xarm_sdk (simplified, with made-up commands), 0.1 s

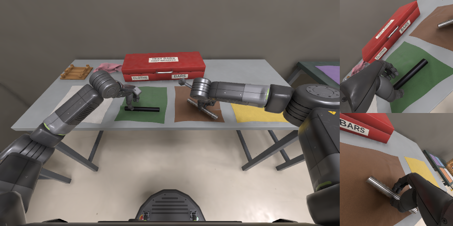R 544 -173 890, 0 0 -100, 74 -67 0, 18, tips 15 29 124, 24 63 125, 7 62 125, -10 43 56, -22 42 51. L 525 179 936, 0 0 -100, -98 21 0, 40, tips 15 -19 124, 21 -74 125, 4 -75 125, -12 -75 122, -27 -76 109. Base. Head 0 49. Camera 86 0 1395, 64 0 -77, 0 -100 0
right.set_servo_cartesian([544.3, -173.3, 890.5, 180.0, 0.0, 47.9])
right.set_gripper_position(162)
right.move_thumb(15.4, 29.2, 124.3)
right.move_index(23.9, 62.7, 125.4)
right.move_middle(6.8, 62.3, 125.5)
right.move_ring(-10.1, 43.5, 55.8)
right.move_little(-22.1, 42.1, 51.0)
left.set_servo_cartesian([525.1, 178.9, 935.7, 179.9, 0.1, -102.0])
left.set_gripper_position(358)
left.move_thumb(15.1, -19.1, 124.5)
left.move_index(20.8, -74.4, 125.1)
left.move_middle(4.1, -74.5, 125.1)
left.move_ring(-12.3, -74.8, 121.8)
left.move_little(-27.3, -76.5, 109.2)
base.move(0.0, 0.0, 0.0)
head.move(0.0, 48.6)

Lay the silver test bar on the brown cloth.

right.set_servo_cartesian([545.3, -169.6, 892.3, 180.2, -0.3, 55.6])
right.set_gripper_position(30)
right.move_thumb(18.1, 54.8, 114.5)
right.move_index(22.0, 50.9, 121.2)
right.move_middle(5.3, 50.0, 119.9)
right.move_ring(-10.4, 42.9, 55.9)
right.move_little(-21.4, 41.3, 50.7)
left.set_servo_cartesian([524.9, 179.0, 935.8, 180.0, 0.0, -102.0])
left.set_gripper_position(360)
left.move_thumb(14.5, -19.2, 124.5)
left.move_index(20.9, -75.1, 125.1)
left.move_middle(4.1, -74.6, 125.1)
left.move_ring(-12.3, -74.9, 121.7)
left.move_little(-27.4, -76.6, 109.2)
base.move(-0.1, -0.1, 0.0)
